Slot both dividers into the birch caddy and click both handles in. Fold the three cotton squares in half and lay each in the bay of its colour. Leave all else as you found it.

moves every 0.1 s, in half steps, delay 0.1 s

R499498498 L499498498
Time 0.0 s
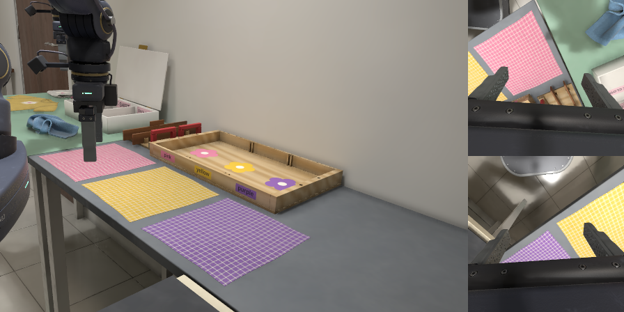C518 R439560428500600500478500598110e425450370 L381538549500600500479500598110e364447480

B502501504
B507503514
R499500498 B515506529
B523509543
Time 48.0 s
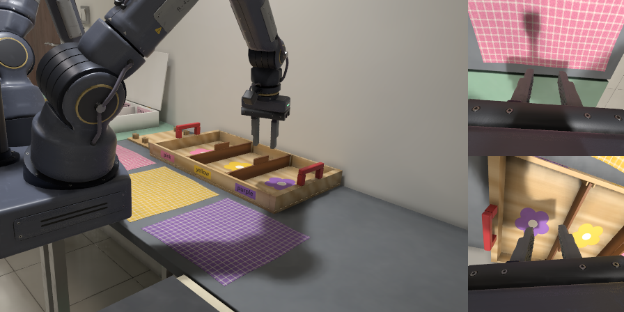C518 R521571492507599515406501534036e493462428 L387587550493600507429500430036e377455524

R387500523496460500500
R387500523498460501500
R389500522498460501500
R392498523498460501500
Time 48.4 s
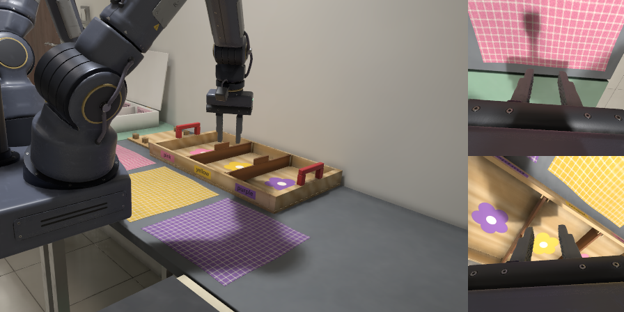C518 R498571497503599515400502506036e488460432 L387587550493600507429500430036e377455524

R389498522498460501500
R387500523498460501500
R387500523497460499500
R389500522497460499500
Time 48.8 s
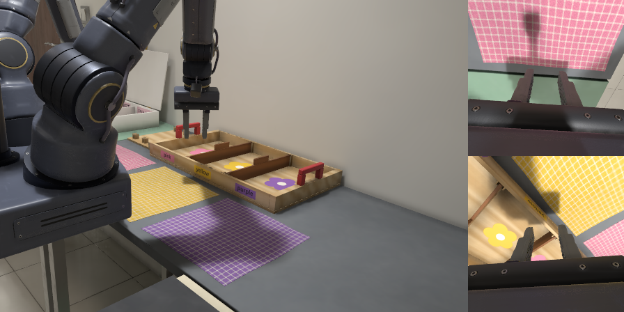C518 R475571502499599513403502477036e483459439 L387587550493600507429500430036e377455524

R392498523498460501500
R389498522496458502500
R392500523498460501500
R391508521498462501500
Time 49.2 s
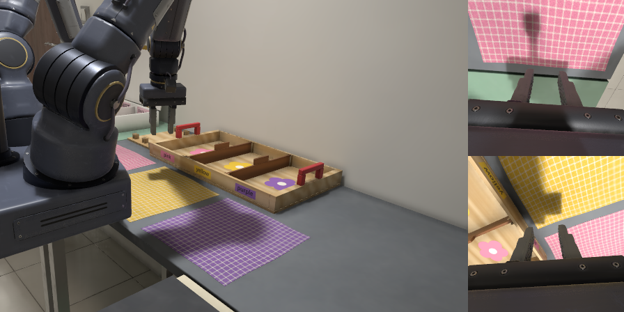C518 R453571507495599510413501450036e477461449 L387587550493600507429500430036e377455524

R391520521498464501500
R400542518498472501500
R412560518500480500500
R434566513500490500500
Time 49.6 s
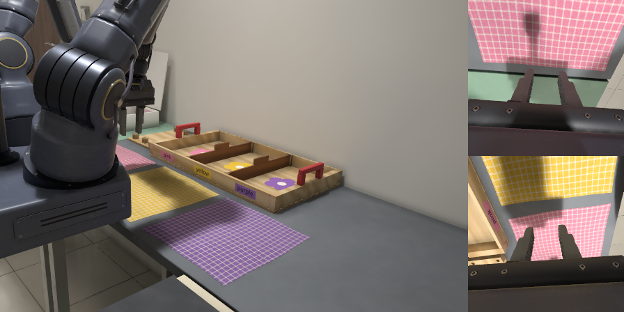C518 R434576511493600507425500433036e471465459 L387587550493600507429500430036e377455524

R458554507
R480532502
hold
hold
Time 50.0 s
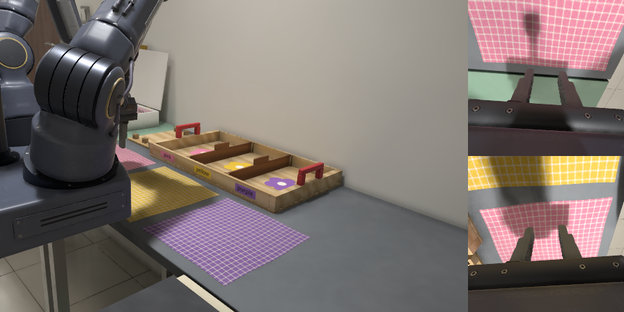C518 R424587513493600507428500430036e463471469 L387587550493600507429500430036e377455524

hold
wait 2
R503500496
hold
hold
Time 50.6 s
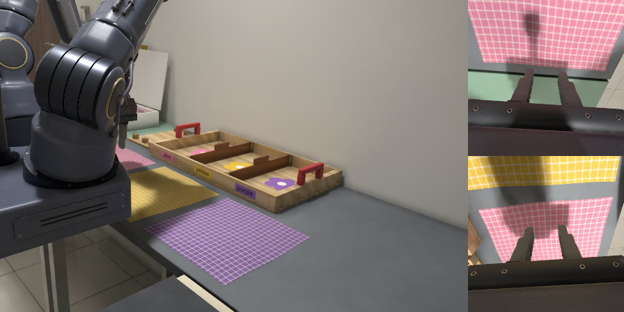C518 R424587513493600507428500430036e463471469 L387587550493600507429500430036e377455524

hold
R501520497 L502520499
R503542496 L504544498
R505556497500498500500 L505556497
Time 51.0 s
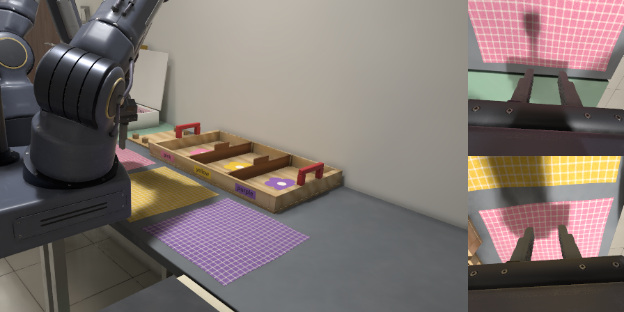C518 R424590513493600507428500430036e462473471 L387590550493600507429500430036e381457528

R505550497 L505552497
R504538495 L504538498
R500524496 L501524497
R499516498 L501514497
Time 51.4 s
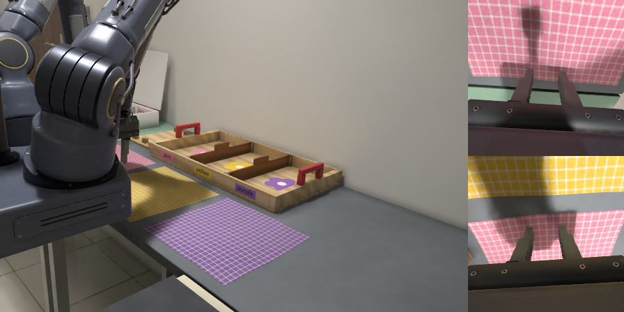C518 R425599513493600507429500430036e460478475 L388600550493600506429500430036e389464534

R499510498 L501510497
R501508497 L501508497
R501506497 L499506498
hold
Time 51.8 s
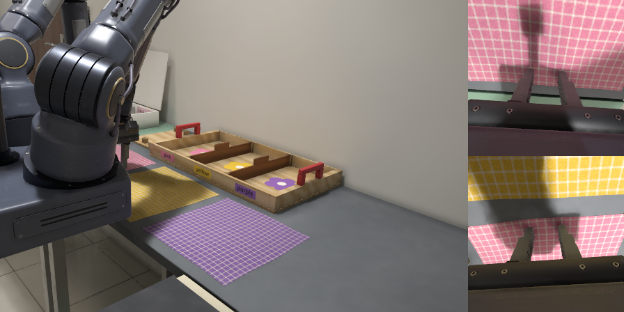C518 R425602513493600507429500430036e460479476 L388602550493600507429500430036e391466536

hold
hold
hold
R499504498
hold
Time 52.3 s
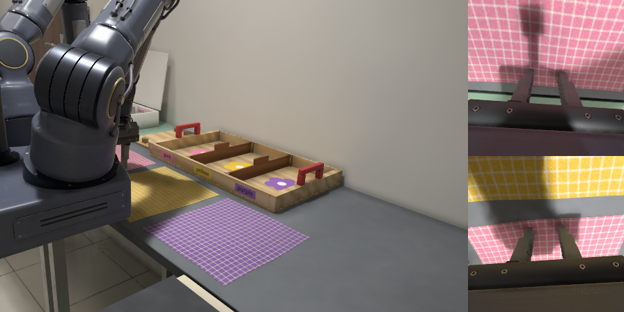C518 R425602513493600507429500430036e460479476 L388602550493600507429500430036e391466536

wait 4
R501504497500500500490 L499502498501500502490
R501504497500500500490 L499504498501500502490
R501504497501500502490 L499504498500500500490
R499504498501500502490
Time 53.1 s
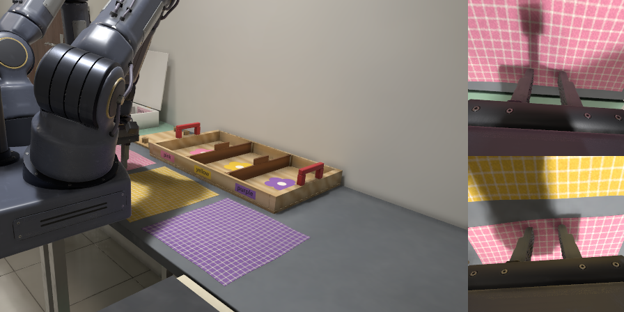C518 R425602513493600507429500430027e460479476 L388602550493600507429500430036e391466536

R501504497500500500490 L499504498500500500490
R500504496500500500490 L500504500501500502490
R500504496500500500491 L499504498501500502490
R499504498500500500493 L501504497500500500491
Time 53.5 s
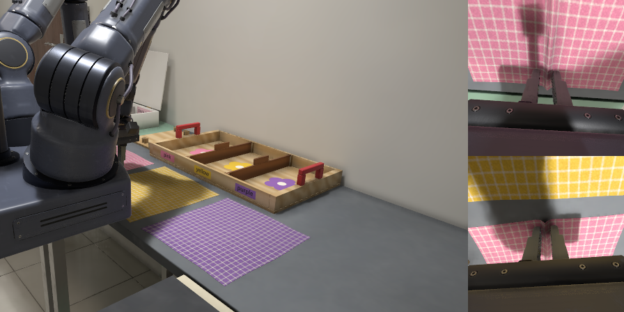C518 R425602513493599507429500430013e460479476 L388602550493600507429500430017e391466536

L498504496500500500494
hold
R501504497500500500495
hold
